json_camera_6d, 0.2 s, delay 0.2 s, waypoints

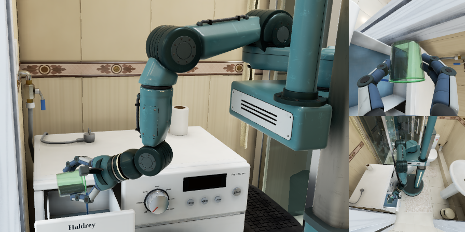R -237 155 932, -86 30 42, -22 -95 23, 50, tips 0 -34 122, 10 30 123, -10 30 123. Camera 421, 4 -97 -26
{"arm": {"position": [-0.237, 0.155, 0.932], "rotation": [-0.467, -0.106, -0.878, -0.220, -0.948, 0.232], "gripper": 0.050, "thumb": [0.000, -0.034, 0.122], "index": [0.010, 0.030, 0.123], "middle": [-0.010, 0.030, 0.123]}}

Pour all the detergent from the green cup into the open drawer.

{"arm": {"position": [-0.231, 0.154, 0.936], "rotation": [-0.460, -0.363, -0.811, -0.017, -0.909, 0.417], "gripper": 0.036, "thumb": [0.000, -0.021, 0.120], "index": [0.010, 0.021, 0.122], "middle": [-0.010, 0.020, 0.122]}}
